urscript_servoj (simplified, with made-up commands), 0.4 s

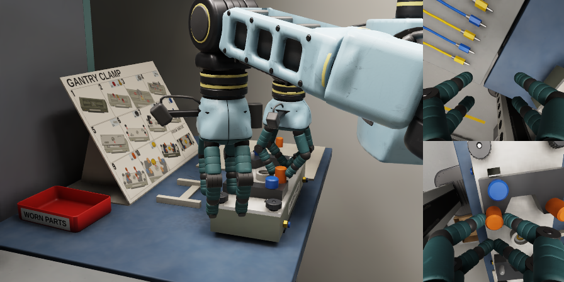R joints 95 4 -89 116 -84 93 -54, 260 49 105, 1 -7 -100, 97 -24 3, 17, tips 19 -15 130, 19 17 131, -19 6 127, -19 -6 127. L joints 120 90 -106 135 -80 100 -25, 327 318 148, 0 0 -100, 34 -94 0, 52, tips 18 34 131, 19 -34 131, -19 -34 131, -19 34 131. Torso joints 681. Base. Camera 225 847 370, 21 -94 -26, -98 -22 0
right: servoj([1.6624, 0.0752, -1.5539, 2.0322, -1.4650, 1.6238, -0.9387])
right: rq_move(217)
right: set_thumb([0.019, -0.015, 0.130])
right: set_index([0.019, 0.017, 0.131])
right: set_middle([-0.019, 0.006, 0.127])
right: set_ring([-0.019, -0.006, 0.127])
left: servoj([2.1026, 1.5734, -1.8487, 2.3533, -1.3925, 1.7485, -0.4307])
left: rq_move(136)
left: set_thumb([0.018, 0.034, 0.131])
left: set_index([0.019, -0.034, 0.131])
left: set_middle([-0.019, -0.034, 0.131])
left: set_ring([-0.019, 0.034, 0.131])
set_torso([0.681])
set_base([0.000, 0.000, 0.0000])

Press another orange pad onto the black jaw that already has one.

right: servoj([1.7111, 0.1021, -1.4781, 2.0344, -1.3769, 1.6871, -0.9001])
right: rq_move(177)
right: set_thumb([0.019, -0.025, 0.131])
right: set_index([0.019, 0.026, 0.131])
right: set_middle([-0.019, 0.021, 0.130])
right: set_ring([-0.019, -0.021, 0.130])
left: servoj([2.1043, 1.5738, -1.8472, 2.3567, -1.3909, 1.7500, -0.4275])
left: set_ring([-0.019, 0.035, 0.131])
